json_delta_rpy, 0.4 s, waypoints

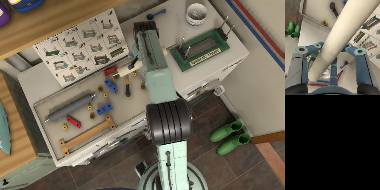R 495 -172 239, 8 0 -100, 100 -5 8, 39, tips 0 -33 147, 18 17 144, -18 17 144. Base. Camera 121 45 1125, 25 -15 -96, -51 -86 0

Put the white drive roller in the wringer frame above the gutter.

{"arm": {"position": {"x": 0.1, "y": 0.1, "z": 1.7}, "rotation": {"roll": 0.1, "pitch": 0.1, "yaw": 0.0}, "grip": 0.17, "thumb": {"thumb_x": 0.0, "thumb_y": 15.7, "thumb_z": -5.1}, "index": {"index_x": -3.0, "index_y": -9.0, "index_z": -3.0}, "middle": {"middle_x": 2.0, "middle_y": -8.0, "middle_z": -2.0}}, "base": {"forward": -1.7, "left": -56.5, "turn_left": 0.0}}
